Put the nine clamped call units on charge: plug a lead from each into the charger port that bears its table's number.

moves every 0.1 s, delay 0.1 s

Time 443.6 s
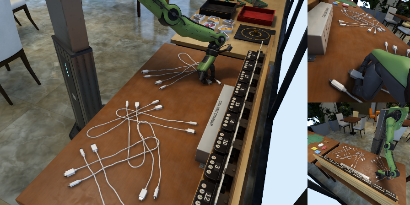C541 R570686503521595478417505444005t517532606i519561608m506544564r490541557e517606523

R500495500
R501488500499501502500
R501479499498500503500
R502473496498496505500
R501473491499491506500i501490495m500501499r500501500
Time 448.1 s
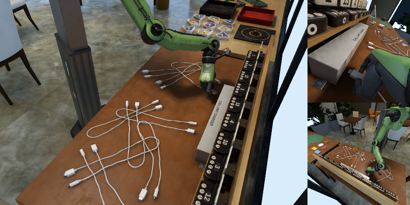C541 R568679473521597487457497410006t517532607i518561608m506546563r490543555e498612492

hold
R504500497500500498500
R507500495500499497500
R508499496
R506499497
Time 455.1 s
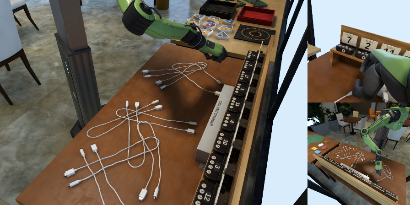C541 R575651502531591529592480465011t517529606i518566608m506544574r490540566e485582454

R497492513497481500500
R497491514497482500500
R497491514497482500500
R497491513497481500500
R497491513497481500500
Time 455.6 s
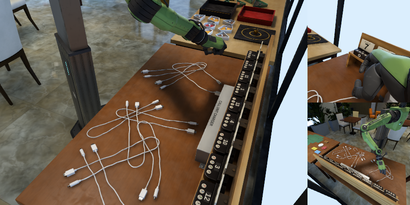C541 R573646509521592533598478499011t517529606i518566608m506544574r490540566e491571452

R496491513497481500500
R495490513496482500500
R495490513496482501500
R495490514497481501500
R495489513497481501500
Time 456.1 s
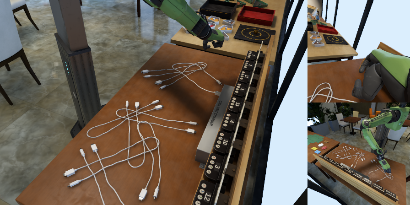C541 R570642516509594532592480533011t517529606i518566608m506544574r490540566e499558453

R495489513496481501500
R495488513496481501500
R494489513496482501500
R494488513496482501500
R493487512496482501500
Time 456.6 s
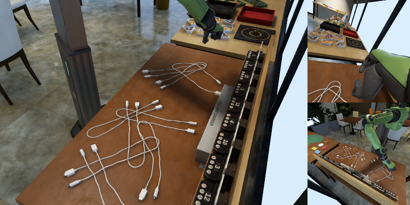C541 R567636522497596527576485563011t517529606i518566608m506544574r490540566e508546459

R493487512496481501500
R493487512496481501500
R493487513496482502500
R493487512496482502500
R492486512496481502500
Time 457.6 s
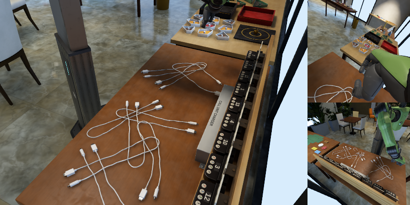C541 R559622534480598505520499598011t517529606i518566608m506544574r490540566e523525480

R489482511497482502500
R488482511497482502500
R488481511497482503500
R488481510497482504500
R488481510497481504500
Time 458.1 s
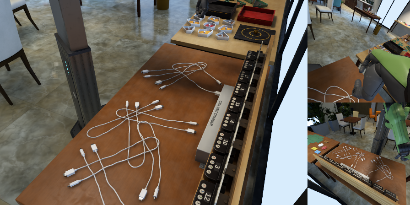C541 R553614539476597493489504599011t517529606i518566608m506544574r490540566e526516493

R487482509498482503500
R491489506499489502500
R496495502
hold
hold
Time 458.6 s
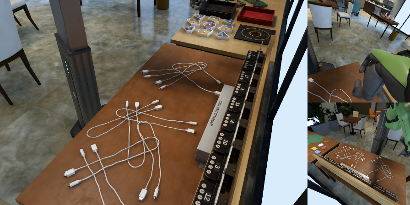C541 R549606542475596484466506594011t517529606i518566608m506544574r490540566e527510502

hold
hold
B496500497
B485500489
R499500499 B469501479
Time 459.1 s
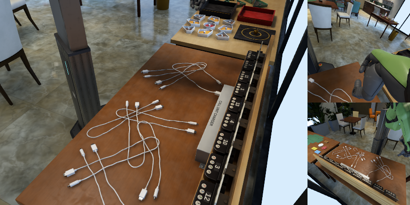C541 R548607542475596485467506594011t517529606i518566608m506544574r490540566e527510502

B455501470
B446502465
R496498498 B443502462
B447502464
B456501471
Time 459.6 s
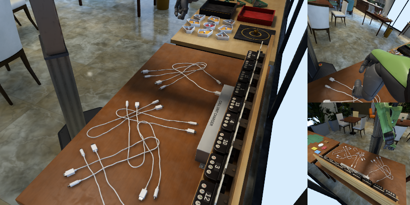C541 R523606512473596488479506598011t517529606i518566608m506544574r490540566e501510479

B470500480
B486500491
R503501503
hold
hold
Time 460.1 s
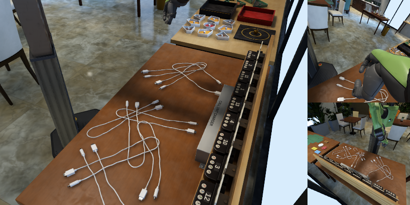C541 R512607503473596489483506598011t517529606i518566608m506544574r490540566e484510467

hold
hold
hold
hold
hold
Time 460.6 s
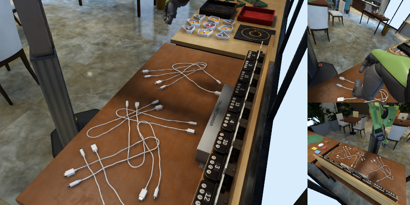C541 R512606502473596489483506598011t517529606i518566608m506544574r490540566e484510467

hold
hold
R499500500
R500504500e500504500
R500509501e500509500
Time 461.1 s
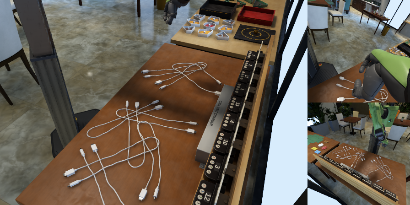C541 R512607502473596489484506598011t517529606i518566608m506544574r490540566e484510467

R500514500e500515500
R500518500e500518500
R500523500e501521500
R500527501e501524501
R501527501e501524501
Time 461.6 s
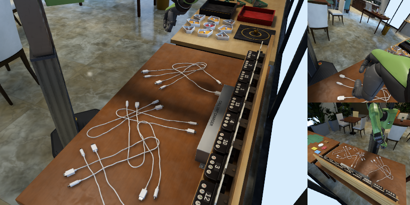C541 R512616502473596489484506598011t517529606i518566608m506544574r490540566e484518467

R501525501e501524500
R501523501e500523500
R500524501e500523500
R500524501e500523500
R500523501e500523500
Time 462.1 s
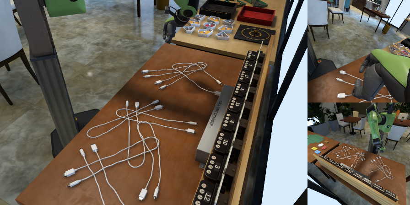C541 R512630502473596489484507598011t517529606i518566608m506544574r490540566e485531467

R501523500e500523500
R501523500e500523500
R500525501e500523500
R500524501e500523500
R501523501e500523500
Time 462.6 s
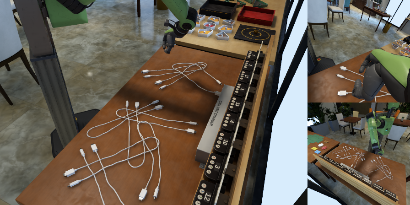C541 R512642502473596489484507598011t517529606i518566608m506544574r490540566e485544467

R501523501e500523500
R500524501e500523500
R500524501e500523500
R501523500e500523500
R501523500e500523500
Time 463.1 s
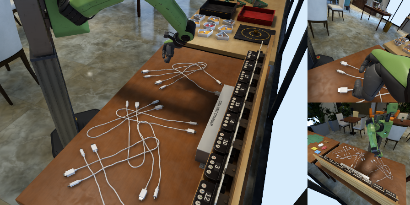C541 R512655502473596489484507598011t517529606i518566608m506544574r490540566e485556467

R500524501e500523500
R500522501e500522500
R500517501e499520500
R501511501e499514500
R500506500
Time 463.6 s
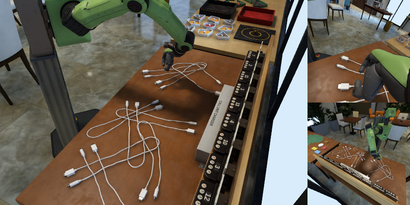C541 R512665503473596489483506598011t517529606i518566608m506544574r490540566e484568467

hold
hold
R499510502497500500500
R499518503495499499500
R499519503495499499500
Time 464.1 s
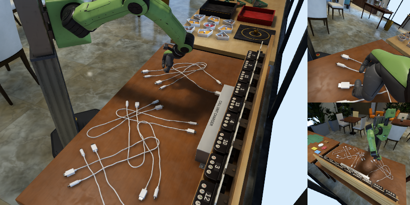C541 R512667503473595488484508598011t517529606i518566608m506544574r490540566e485570468

R499515501497500498500
R500508500
R500503500
hold
hold
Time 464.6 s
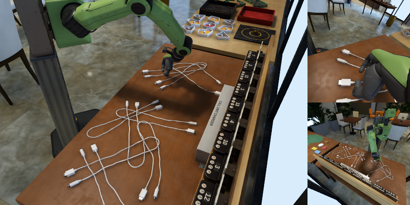C541 R512674503475595483483513598011t517529606i518566608m506544574r490540566e487572471

hold
R493509496501494502500t500498500i499501500
R487518492501488504500
R488523492500485504500i500501500
R493523495498486502500
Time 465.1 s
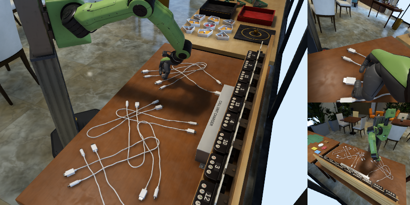C541 R509677501474595482475511596012t517527606i517566608m506544574r490540566e489574472

R497519498498491500500
R498513500498496499500
hold
hold
hold
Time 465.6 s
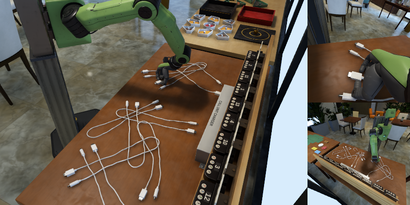C541 R507685500476594476462514591013t517527606i518567607m506544574r490540566e493579478

Rt500504500i500496500
Rt500505500i500495500
hold
Ri501495500
Rt500498500i500499500
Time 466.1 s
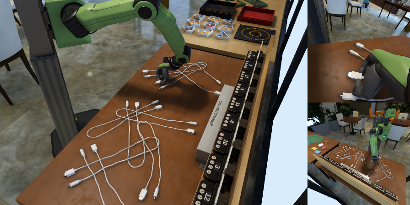C541 R507685500476594476462514591007t517531606i518563608m506544574r490540566e493579478

Rt501504497i501493496m500500499r500500499
R500501500t501512494i502488493m500500497r500500497
Rt502518491i503484490
Rm500500497r500500497
Rt501518491i503482490m500500497r500500497
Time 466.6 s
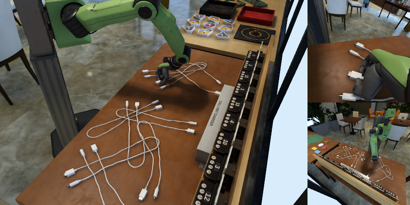C541 R507685500476594476462514591005t518532605i519561607m506544572r490540563e493579478

Rt501518491m500500497
Rm500500497r500500497
Rm500500497r500501497
hold
Rm500500497r500501498
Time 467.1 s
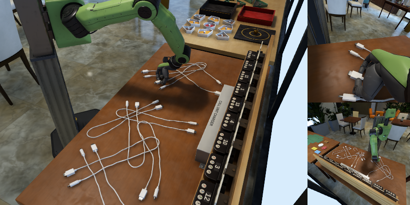C541 R507685500476594476462514591005t517532606i518561608m506544567r490541559e493579478

hold
hold
R502494500501501501500m500501498r500501499
R502485500502501502500
R501474500505501504500
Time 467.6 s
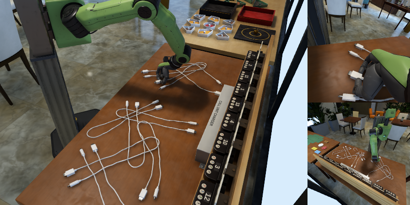C541 R508683500475594477462512592005t517532606i518561608m506544563r490542557e493578478

R500466500507501504500
R501464500507502503500
R501467501507501501500
R501480501t502517491r500501499
hold
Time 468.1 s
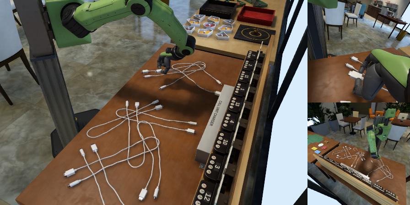C541 R508667501471595488463500593005t518532606i518561608m506545563r490542556e487572471

R500499500500500501500
hold
hold
Rt502516491i504483489
R500496500e500496500
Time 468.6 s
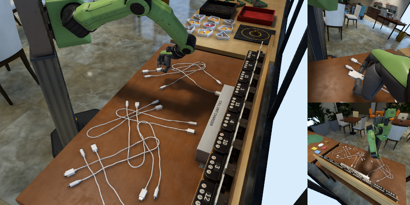C541 R508666501470595489463500593005t518532606i518561608m506545563r490543555e486571470

R500490500e500490500
R500482500e500482499
R499476501e499477499
R499472501e499475499
R499474500e499476499
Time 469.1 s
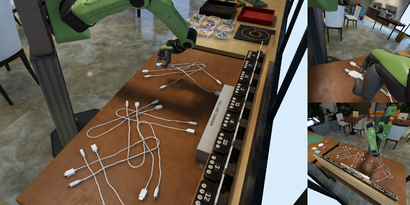C541 R508658501470595489463499593005t518532606i518561608m506545563r490543555e486565470

R500475500e500477500
R500476499e500477500
R500477500e500477500
R499477500e500477500
R499476500e500477500
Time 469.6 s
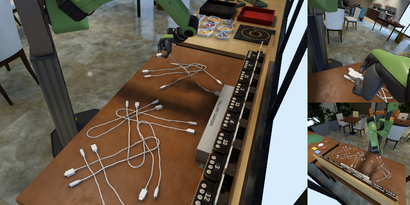C541 R508646501470595489463499593005t518532606i518561608m506545563r490543555e486552470

R500477500e500477500
R500483500e501480500
R500491500e501488500
Re501496500
R500500500
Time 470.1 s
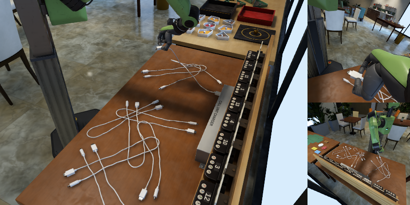C541 R508637501470595489463500593005t518532606i518561608m506545563r490543555e486542470

hold
hold
hold
B503500507
B510500523
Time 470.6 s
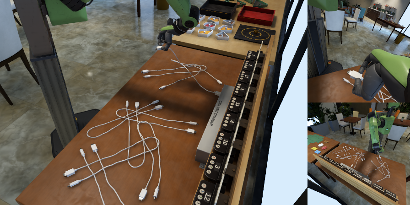C541 R508637501470595489463499593005t518532606i518561608m506545563r490543555e486542470

B518501541
B523501554
R502500504499500500500 B524501556
R500499502 B521501548
B514501531
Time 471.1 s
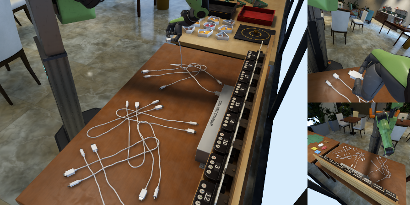C541 R521637526472595484449500586005t518532606i518561608m506545563r490543555e502542488

hold
R498499497
hold
Rt500516492
hold
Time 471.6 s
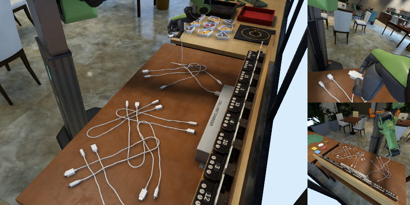C541 R523636531473595483446500584005t518532606i518561608m506545563r490543555e508542497

hold
hold
hold
hold
R500500500
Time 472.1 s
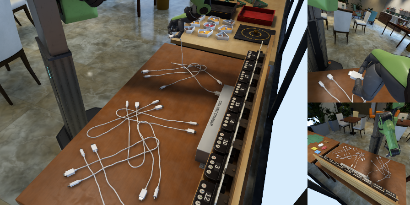C541 R523637531473595483446500584005t517532607i518561608m506545563r490543555e508542496

R501500500
R507505497500506498500
R515511494501513495500
R520514491502517493500
R522514490502518493500
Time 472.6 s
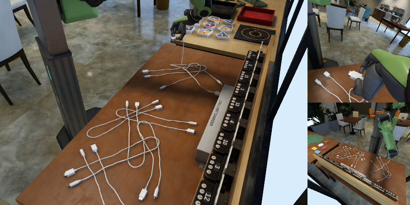C541 R527640529475596487457501590005t517532607i518561608m506545563r490543555e508543493

R521514490502518493500
R520514491502518493500
R519513490502518494500
R519512489502518494500
R519512489502518494500
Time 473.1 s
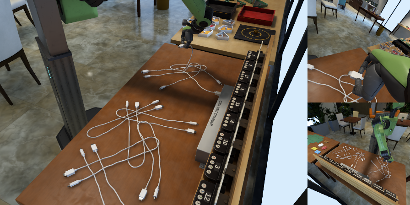C541 R538647524484599497488501599005t517532607i518561608m506545563r490543555e506550480

R518512489502518494500
R516512489503518494500
R516511488503518494500
R515510488503518494500
R514510488503518495500
